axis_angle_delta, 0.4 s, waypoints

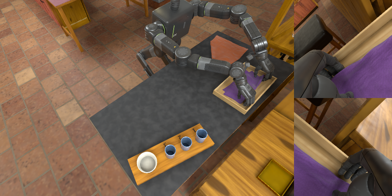R 764 -113 28, 0 0 -100, 100 10 0, 31, tips 15 24 125, 21 70 126, 4 70 126, -13 70 122, -27 72 109. L 735 105 30, 0 0 -100, -100 3 0, 30, tips 15 -24 125, 21 -69 125, 4 -69 125, -13 -70 122, -27 -72 109. Base. Camera 889 -853 892, -50 30 -81, 63 77 -10

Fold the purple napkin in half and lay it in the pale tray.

right position: 0.2 0.0 1.0; gripper: 3.6; thumb: 0.0 -0.2 0.0; index: 0.0 0.3 0.0; middle: 0.0 0.3 0.0; ring: 0.0 0.3 0.0; little: 0.0 0.3 0.0
left position: 0.5 0.0 0.3; gripper: 3.5; thumb: 0.0 0.3 0.0; index: 0.0 -0.3 0.0; middle: 0.0 -0.3 0.0; ring: 0.0 -0.3 0.0; little: 0.0 -0.3 0.0
base: 0.0 0.0 0.0
